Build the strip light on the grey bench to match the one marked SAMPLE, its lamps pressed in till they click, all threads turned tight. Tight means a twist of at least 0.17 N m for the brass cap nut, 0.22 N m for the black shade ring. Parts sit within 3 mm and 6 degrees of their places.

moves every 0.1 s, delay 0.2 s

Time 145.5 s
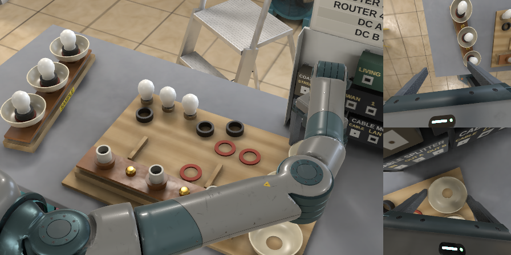C544 R574755484500600500558500418128e546687403 L350680547500600500591500458128e289617487

R499500499501500500472
hold
hold
hold
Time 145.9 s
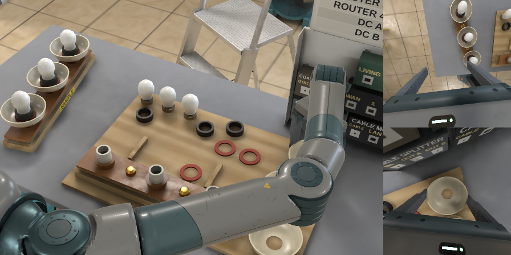C544 R574757484500600500558500418122e546689402 L350680547500600500591500458128e289617487

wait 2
R499491500
R499481499
R497466499
R491456497
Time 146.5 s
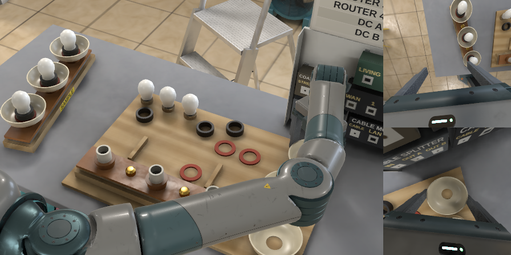C544 R574756484500600500558500418122e546688402 L350680547500600500591500458128e289617487

R476451493
R460452490
R443459485
R430466481499500501500
